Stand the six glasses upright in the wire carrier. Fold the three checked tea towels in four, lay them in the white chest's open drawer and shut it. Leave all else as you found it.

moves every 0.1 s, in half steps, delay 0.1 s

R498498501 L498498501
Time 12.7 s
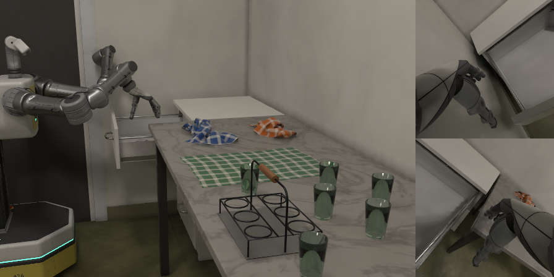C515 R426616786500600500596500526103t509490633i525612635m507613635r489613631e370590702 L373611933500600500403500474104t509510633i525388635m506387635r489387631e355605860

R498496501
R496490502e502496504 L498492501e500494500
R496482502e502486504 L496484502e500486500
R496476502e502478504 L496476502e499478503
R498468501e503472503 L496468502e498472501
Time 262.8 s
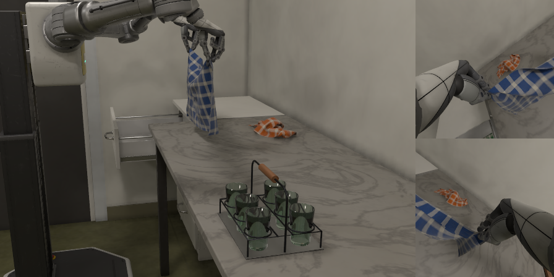C515 R506537673500600500597500525000t517540635i526554636m506553635r489546560e476487576 L483536763500600500403500476000t517456635i526447635m508448636r489453561e404519820

R485516485499500507500t502518494e494500492 L480508500498498505500t502483494
R479520481499500507500t502518494 L473510499499498507500t502483494
R477522477499500507500t502518494 L471510498499500507500t502483494
R477524477500500509500t502518494 L471510498498500510500t502483494
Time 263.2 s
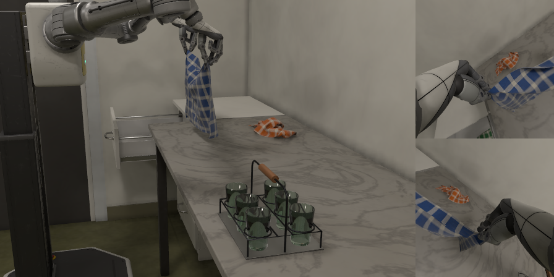C515 R503541670497600499597504525000t517540635i526554636m506553635r489546560e475487574 L480538763497600499403496475000t517456635i526446635m508448636r489453561e402519820

R479522481500500509500t502518494 L473512499498500510500t502483494
R481520482499500507500t502518494 L476510500499500507500t502483494
R483516486498500505500t502518494 L478508501498500505500t502484494
R486512489498500505500t502518494 L482506499498500505500t502484494
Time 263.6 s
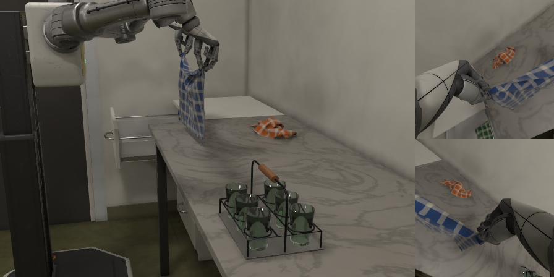C515 R499545667491600498597509525000t517540635i526554636m506553635r489546560e473489570 L475541762491600497403491475000t517456635i526446635m508448636r489453561e400519822

R490508491t502518494 L488504498t502484494
Rt502518494 Lt502484494
Rt502518494 L497498499t502484494
Rt502518494 Lt502484494
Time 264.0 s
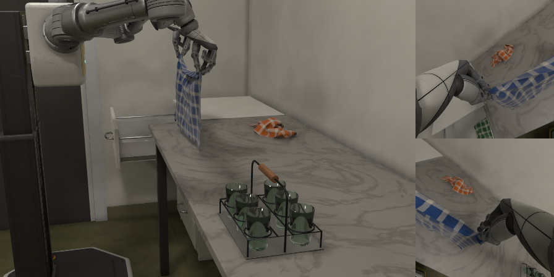C515 R497548664488599497596512524000t517540635i526554636m506553635r489546560e472490569 L472542762489599496404488476000t517456635i526446635m508448636r489453561e398519822

Rt502518494 Lt502484494
Rt502518494 Lt502484494
Rt502518494 Lt502483494
R497496499t502518494 Lt502483494
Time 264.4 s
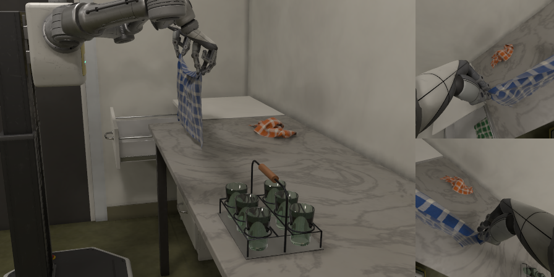C515 R497548664488599497596512524000t517540635i526554636m506553635r489546560e472489569 L472542762489599496404488476000t517456635i526446635m508448636r489453561e398519822

Rt502518494 Lt502484494
Rt502518494 Lt502484494
Rt502518494 Lt502483494
Rt502518494 Lt502483494
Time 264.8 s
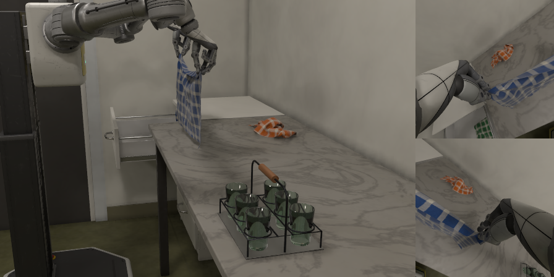C515 R497547664488599497596512524000t517540635i526554636m506553635r489546560e472489569 L472542762489599496404488476000t517456635i526446635m508448636r489453561e398519822

Rt502518494 Lt502484494
Rt502518494 Lt502484494
Rt502518494 Lt502483494
Rt502518494 Lt502483494
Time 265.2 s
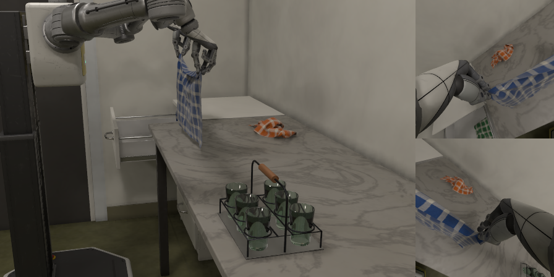C515 R497547664488599497596512524000t517540635i526554636m506553635r489546560e472489569 L472542762489599496404488476000t517456635i526446635m508448636r489453561e398519822

Rt502518494 Lt502484494
Rt502518494 Lt502484494
Rt502518494 Lt502483494
Rt502518494 Lt502483494
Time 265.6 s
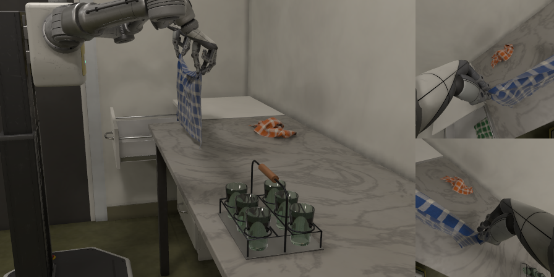C515 R497547664488599497596512524000t517540635i526554636m506553635r489546560e472489569 L472542762489599496404488476000t517456635i526446635m508448636r489453561e398519822

Rt502518494 Lt502484494
Rt502518494 Lt502484494
Rt502518494 Lt502483494
Rt502518494 Lt502483494
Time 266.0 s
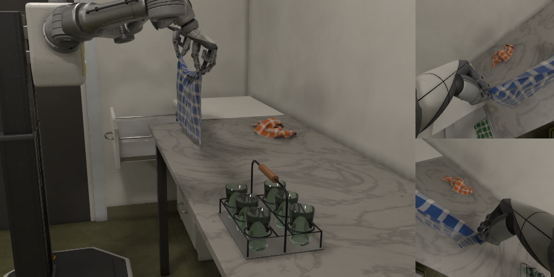C515 R497547664488599497596512524000t517540635i526554636m506553635r489546560e472489569 L472542762489599496404488476000t517456635i526446635m508448636r489453561e398519822

R502504499t502518494 L501504502t502484494
R509516500501500497500t502518494 L506516504502500499500t502484494
R519528503t502518494 L518528505501500497500t502483494
R528536505500500496500t502518494 L527536508502500495500t502483494
R535538506500500496500t502518494 L534538509t502484494
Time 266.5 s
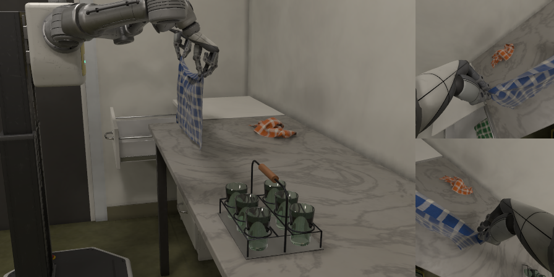C515 R499551665489599498596511524000t517540635i526554636m506553635r489546560e473492570 L474545763489599497404489475000t517456635i526446635m508448636r489453561e398522822

R538538507502500495500t502518494 L537538510503498497500t502483494
R538536507502500495500t502518494 L539536509502500495500t502483494
R538536507502500495500t502518494e511524515 L538534507502500495500t502483494
R539534509t502518494 L539532509499500494500t502483494
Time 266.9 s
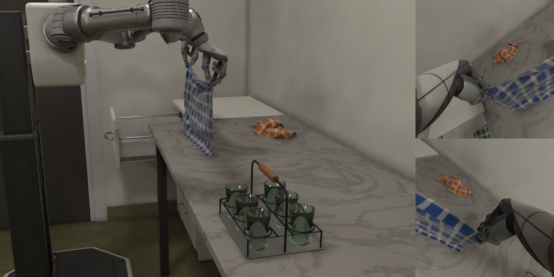C515 R508559667492600498597508524000t517540635i526554636m506553635r489546560e475499572 L482554766492600498404491475000t517456635i526446635m508448636r489453561e400528820

R539532509502500495500t502518494 L537534510500500496500t502483494
R539534509t502518494 L537534510500500496500t502483494
R539534509500500496500t502518494 L538534507502500495500t502483494
R539536509500500496500t502518494 L539536509t502483494e514518487
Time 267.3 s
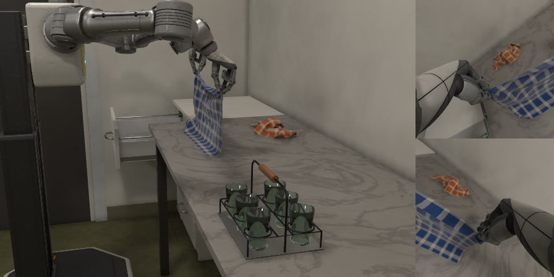C515 R516566669495600499597506525000t517540635i526554636m506553635r489546560e478503575 L490561768494600499403494475000t517456635i526446635m508448636r489453561e402533818

R538536507t502518494 L538536507500500496500t502483494
R536538508503500497500t502518494 L536536508t502483494
R536538508t502518494 L536536508t502483494
R536536508t502518494 L536536508501500497500t502483494
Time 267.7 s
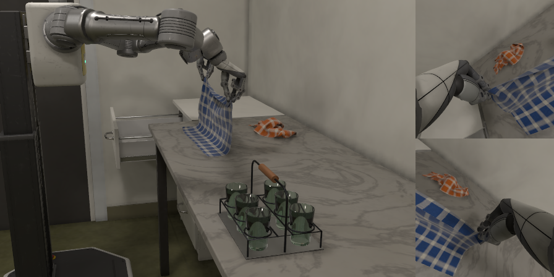C515 R524574671496600499597504525000t517540635i526554636m506553635r489546560e479509579 L499569770496600499403496475000t517456635i526446635m508448636r489453561e405537815

R536536508501500497500t502518494 L537536510502500495500t502483494
R537536510500500496500t502518494 L536538508t502483494
R539536509500500496500t502518494e510524528 L536538508t502483494
R535536506t502518494 L536534508500498496500t502483494
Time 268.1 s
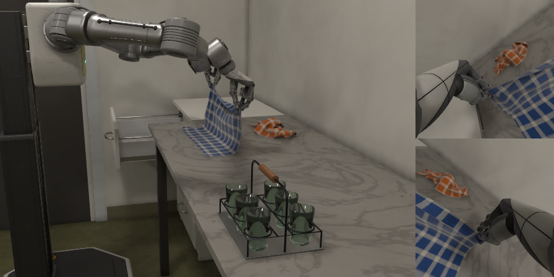C515 R534583674498600499597502525000t517540635i526554636m506553635r489546560e481515583 L508578772498600500403498475000t517456635i526447635m508448636r489453561e408541812

R531532506503500497500t502518494 L532532508t502483494
R527526506t502518494 L525526507501500497500t502483494
R519520505501500497500t502518494 L519520505t502483494
R512512503t502518494 L513512501t502483494
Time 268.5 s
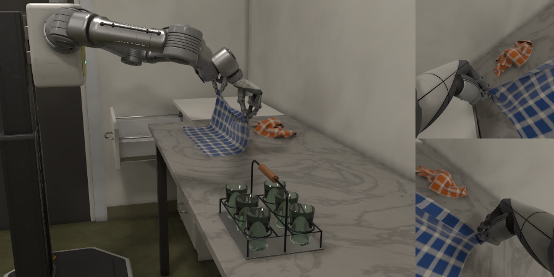C515 R541591675499600500597501525000t517540635i526554636m506553635r489546560e482520588 L516585774499600500403499475000t517457635i526447635m508448636r489453561e412545808

Rt502518494 Lt502483494
Rt502518494 Lt502483494
R497498499501500497500t502518494 Lt502483494
R497498499t502518494 Lt502483494
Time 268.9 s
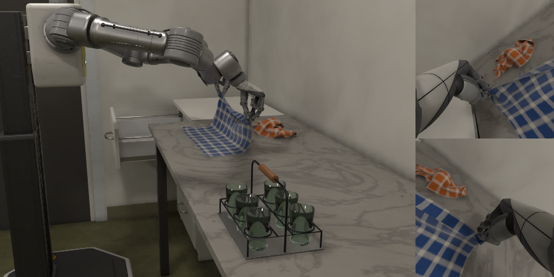C515 R543593676499600500597501525000t517540635i526554636m506553635r489546560e483521589 L518587775499600500403499475000t517457635i526447635m508448636r489453561e413546807

Rt502518494 Lt502483494
Rt502518494 L498498501t502483494
Rt502518494 Lt502483494
Rt502518494 Lt502483494
Rt502518494 Lt502483494
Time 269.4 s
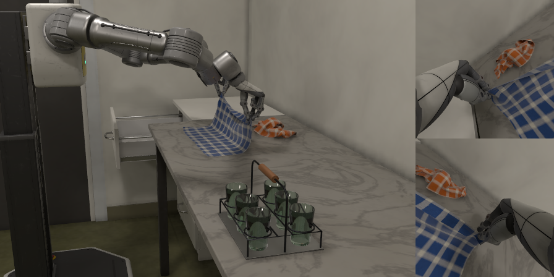C515 R543593676500600500597499525000t517540635i526554636m506553635r489546560e482522589 L518587775499600500403500475000t517457635i526447635m508448636r489453561e413546807

Rt502518494 Lt502483494
Rt502518494 Lt502483494
Rt502518494 Lt502483494
Rt502518494 Lt502483494
R497498497t502518494 L496498500t502483494
R488500492t502518494 L486500493499500498500t502483494
R477502488t502518494 L473502488t502483494e487502506
R467504484498500501500t502518494 L460506483t502483494
R459506481t502518494 L452510480t502483494
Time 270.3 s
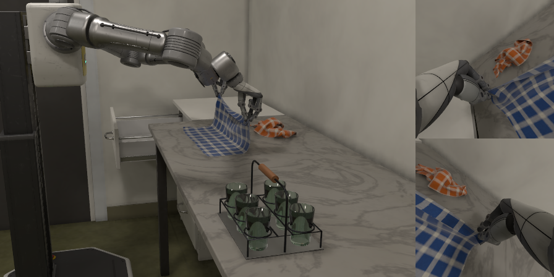C515 R541593674500600500597499525000t517540635i526554636m506553635r489546560e482522587 L514588773500600500403500475000t517457635i526447635m508448636r489453561e410546808

R454512481t502518494 L448518477t502483494
R457514482t502518494 L449518478501502497500t502483494
R458516483501500497500t502518494e489510481 L451520482500500496500t502483494
R457520486t502518494 L450522485500500496500t502483494
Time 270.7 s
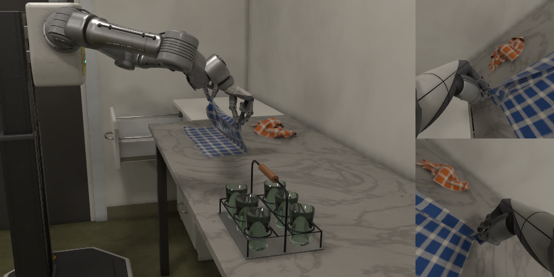C515 R532596670501600500597499525000t517540635i526554636m506553635r489546560e479524581 L504592769502600501403502475000t517457635i526447635m508448636r489453561e404550810

R458520490500500496500t502518494 L451526487t502483494
R458524490500500496500t502518494 L451530488501500497500t502483494
R460526489503500497500t502518494 L454532489501500497500t502483494
R461528491503500497500t502518494 L456532489500500496500t502483494
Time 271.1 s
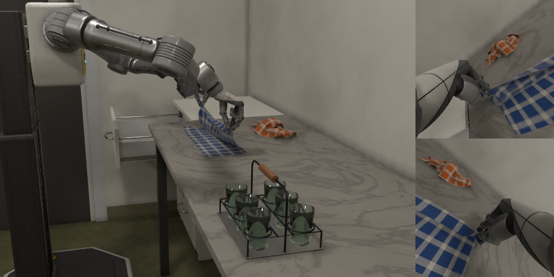C515 R524600668504600500597496525000t517540635i526554636m506553635r489546560e477527577 L495597767504600501403504475000t517457635i526447635m508448636r489453561e395555812

R464530492500500496500t502518494 L458534488500500496500t502483494e466520502
R464530492500500496500t502518494 L458536490502500495500t502483494
R468530492500500496500t502518494e489526494 L464536492t502483494
R471528493501500497500t502518494e489524496 L467534490501500497500t502483494
